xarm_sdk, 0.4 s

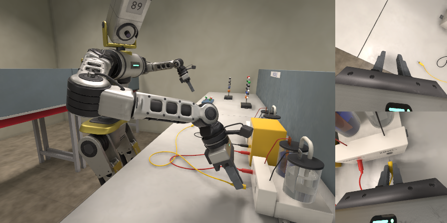R 535 -373 45, 49 -8 -87, -16 -99 0, 11. L 359 452 201, 50 5 -86, 10 -100 0, 32. Base. Camera 426 -839 350, -18 95 -23, 98 19 0
right.set_servo_cartesian([535.0, -373.4, 45.2, -180.0, -29.6, -9.3])
right.set_gripper_position(83)
left.set_servo_cartesian([359.0, 452.2, 200.6, 179.8, -30.3, 5.5])
left.set_gripper_position(245)
base.move(0.0, 0.0, 0.0)

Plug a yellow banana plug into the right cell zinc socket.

right.set_servo_cartesian([547.9, -378.9, 45.1, -180.0, -29.7, -9.4])
right.set_gripper_position(0)
left.set_servo_cartesian([358.8, 452.3, 200.6, 179.8, -30.3, 5.6])
base.move(0.2, 0.0, 0.0)
